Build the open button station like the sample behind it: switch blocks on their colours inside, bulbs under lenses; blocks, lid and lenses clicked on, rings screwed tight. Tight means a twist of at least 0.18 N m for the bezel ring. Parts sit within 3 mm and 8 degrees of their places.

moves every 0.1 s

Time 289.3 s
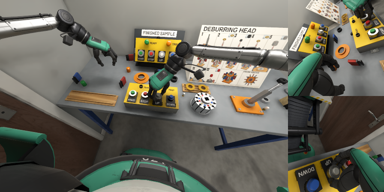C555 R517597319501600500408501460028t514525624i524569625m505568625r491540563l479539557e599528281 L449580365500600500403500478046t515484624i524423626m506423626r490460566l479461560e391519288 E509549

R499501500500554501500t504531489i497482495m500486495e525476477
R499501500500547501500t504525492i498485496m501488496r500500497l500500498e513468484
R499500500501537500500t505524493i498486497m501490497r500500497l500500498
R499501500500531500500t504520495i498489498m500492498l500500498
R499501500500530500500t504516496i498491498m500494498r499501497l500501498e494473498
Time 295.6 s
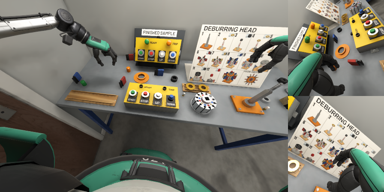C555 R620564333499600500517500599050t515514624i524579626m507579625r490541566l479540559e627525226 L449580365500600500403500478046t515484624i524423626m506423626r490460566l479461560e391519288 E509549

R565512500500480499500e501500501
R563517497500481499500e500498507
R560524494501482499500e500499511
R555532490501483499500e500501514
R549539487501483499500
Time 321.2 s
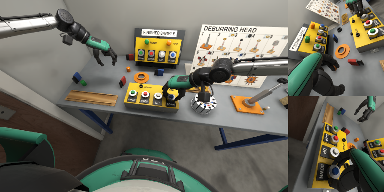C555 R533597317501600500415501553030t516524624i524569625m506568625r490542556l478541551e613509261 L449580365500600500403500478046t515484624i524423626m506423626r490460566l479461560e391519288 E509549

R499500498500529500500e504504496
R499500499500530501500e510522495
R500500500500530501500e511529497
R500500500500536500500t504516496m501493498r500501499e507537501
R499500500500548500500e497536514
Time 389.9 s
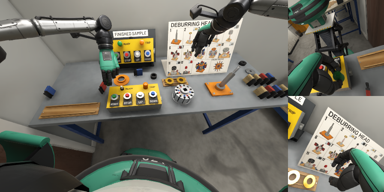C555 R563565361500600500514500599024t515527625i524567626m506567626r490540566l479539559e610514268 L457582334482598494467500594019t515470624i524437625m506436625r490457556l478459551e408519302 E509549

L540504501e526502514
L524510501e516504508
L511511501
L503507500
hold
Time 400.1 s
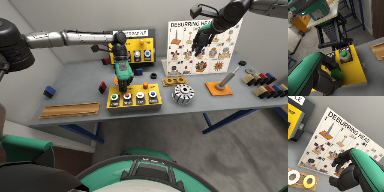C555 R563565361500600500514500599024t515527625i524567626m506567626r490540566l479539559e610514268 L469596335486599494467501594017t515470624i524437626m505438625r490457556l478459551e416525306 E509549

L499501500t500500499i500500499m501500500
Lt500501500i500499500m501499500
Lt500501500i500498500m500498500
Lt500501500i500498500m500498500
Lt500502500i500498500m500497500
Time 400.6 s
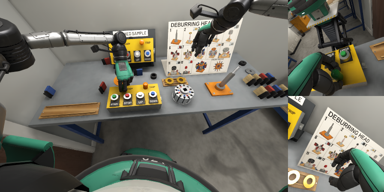C555 R563565361500600500514500599024t515527625i524567626m506567626r490540566l479539559e610514268 L469596335486599494467501594022t515472624i524434626m506435625r490457556l478459551e416525306 E509549

L500497500501500499500t500508500i500492500m500491500r500502504l501501503
L499490499502500496500t500507500i499494500m501490500r500501503
L499482500503500494500t500505500m501493500r500502507l501502506
L499479500503500493500t500501500m501499500r500500504l500501503
L499480500503500493500r500500504
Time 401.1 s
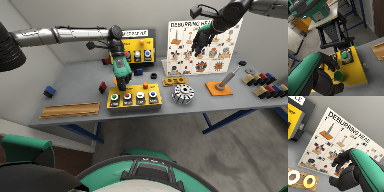C555 R563565361500600500514500599024t515527625i524567626m506567626r490540566l479539559e610514268 L469590335493600498467500594037t515479624i524428625m507426625r490459562l478461556e412523304 E509549

L499482500502500493500m500502500r500500502l500500502e489491493
L499487500502500495500r500500502e492494495
Le497497498
Lr500500502l501500502
Lr500501501
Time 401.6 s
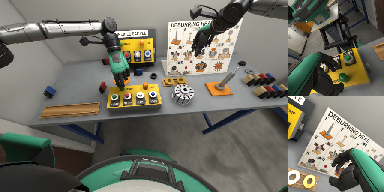C555 R563565361500600500514500599024t515527625i524567626m506567626r490540566l479539559e610514268 L469585335500600501467499594036t515479624i524428625m507428625r490459565l478461558e408521302 E509549

hold
Lr500501501l500500501
hold
L500504499
L500513498499500500500
L500519498
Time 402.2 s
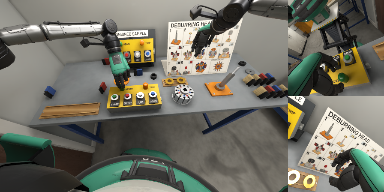C555 R563565362500600500514500599024t515527625i524567626m506567626r490540566l479539559e610514268 L469587335500600500466500594036t515479624i524428625m507428625r490460566l479461560e408522302 E509549

L500519499
L500513500
hold
hold
hold
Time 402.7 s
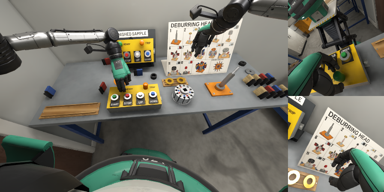C555 R563565362500600500514500599024t515527625i524567626m506567626r490540566l479539559e610514268 L469593335500600500467500594036t515479624i524428625m507428625r490460566l479461560e409525303 E509549

Lt500498500i500503500m500502500
Lt500492500i500505500m500505500
Lt500495500i500505500
Lt500496500i500505500m500505500
Lt500496500i500505500m500505500
hold
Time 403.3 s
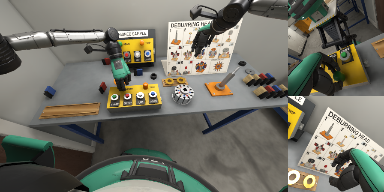C555 R563565361500600500514500599024t515527625i524567626m506567626r490540566l479539559e610514268 L469593335500600500467500594024t515473624i524435626m507434625r490460566l479461560e409525303 E509549

L500500500t500501500i500501500m500501500
Lt501495499i500503499m500502499r500500499l500500499
Lt501488497i499506498m499505498r500500497l500500497
Lt502483495i499509497m499507497l501500497
Lr500500497
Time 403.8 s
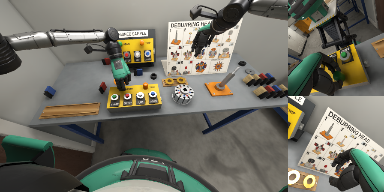C555 R563565361500600500514500599024t515527625i524567626m506567626r490540566l479539559e610514268 L469593335500600500466500594020t515471624i524436625m506436625r490460564l479461557e409525303 E509549

L500498500t501484495i499510497m500507497r500500497l501499498
L500497500l501500498
Lr500500497l500500498
Lr500500497l500500498
hold
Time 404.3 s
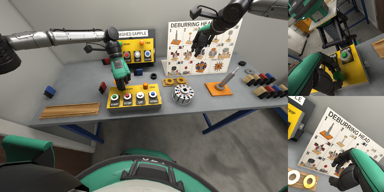C555 R563565361500600500514500599024t515527625i524567626m506567626r490540566l479539559e610514268 L469592335500600500467500594019t515470624i524437625m506436624r491460560l479460554e409525303 E509549

Lm500507498r500499497l500499498
hold
L500495499
L500488499r499499499l500499498
L500486500
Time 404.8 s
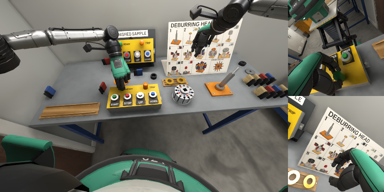C555 R563565361500600500514500599024t515527625i524567626m506567626r490540566l479539559e610514268 L469591334500600499467500594019t515470624i525437625m506436625r490459557l479459552e408524302 E509549

L500491500
Lr500499499
hold
hold
L500504500e502497501
L500507500500500499500e501501501
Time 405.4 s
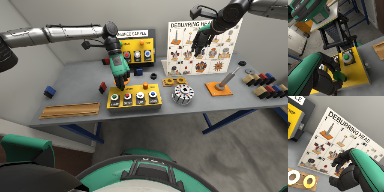C555 R563565361500600500514500599024t515527625i524567626m506567626r490540566l479539559e610514268 L469589335500600499466500594019t515470624i525437625m506436625r490458556l478459551e408523302 E509549

L500506500e501501501
L500503500
hold
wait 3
L500500500
L500501500499500499500
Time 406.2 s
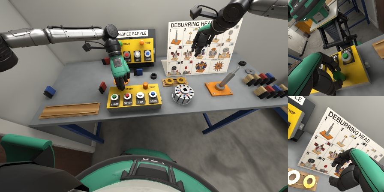C555 R563565361500600500514500599024t515527625i524567626m506567626r490540566l479539559e610514268 L469590335501600499467501594019t515470624i525437625m506436625r490458556l478459551e408523302 E509549

L500503500
L500505499
L500506499
L500505499
L500503500
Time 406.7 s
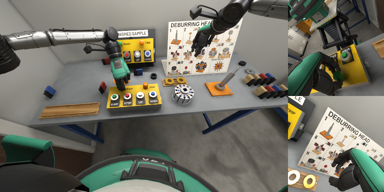C555 R563565361500600500514500599024t515527625i524567626m506567626r490540566l479539559e610514268 L469593334502600499466502594019t515470624i525437625m506436625r490458556l478459551e409525303 E509549

hold
hold
Lt502479493i497512496m499510496l500500501
Lt505464483i496520492m499518491r500500501
Lt507451471i495528487m498525486
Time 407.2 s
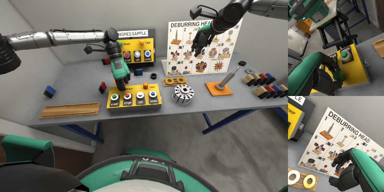C555 R563565361500600500514500599024t515527625i524567626m506567626r490540566l479539559e610514268 L469593335502600499467502594018t516470624i524437625m506437625r490458557l478459551e409525303 E509549

L500502500t507451470r500499500
L500503500i495529487m498525486
L500506500t507453472i495528488m497524487l500500499
L500510500t507456475i495525489m497523488
L500513500t506461480i495522491m498520491
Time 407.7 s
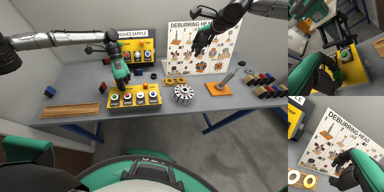C555 R563565362500600500514500599024t515527625i524567626m506567626r490540566l479539559e610514269 L470594335502600499467502594018t515470624i520436625m508437624r490457556l478459551e409525303 E509549

L500516500t505465483i498520492m498517492
L499516500t504466485i502519493m498515493
L498516500m499514494
Lt504465484i498519493m499514494
Lt505463483i496519493m499515494
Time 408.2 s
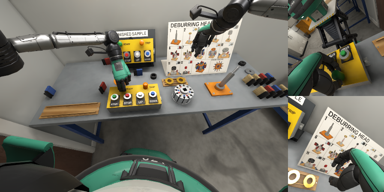C555 R563565362500600500514500599024t515527625i524567626m506567626r490540566l479539559e610514269 L470595335502600499467502594017t515470624i525438625m506439623r490457556l478459551e409526304 E509549

L498512500t505462482i496520492m499516493
Lt506460480i496521491m499517492
Lt506459479i496522491m499518492
L498509500t502478493i497511497m499509497
L498503500t499500500i500500501m499500500
L498500500t500501500i499499500m500499500
